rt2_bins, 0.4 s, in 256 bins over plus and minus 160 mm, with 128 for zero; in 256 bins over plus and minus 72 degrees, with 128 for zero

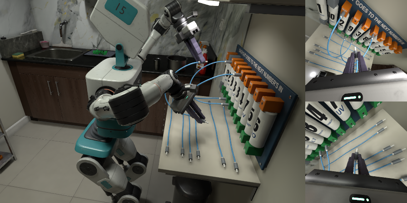R 460 -119 107, 62 19 -76, -45 -71 -54, 13. L 437 37 331, 58 -18 -79, 43 -76 49, 13. Base. Camera 326 -859 582, -10 87 -48, 99 14 4

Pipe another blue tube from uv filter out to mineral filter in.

0 153 161 133 146 118 159 255 163 44 124 121 123 100 255 128 128 128
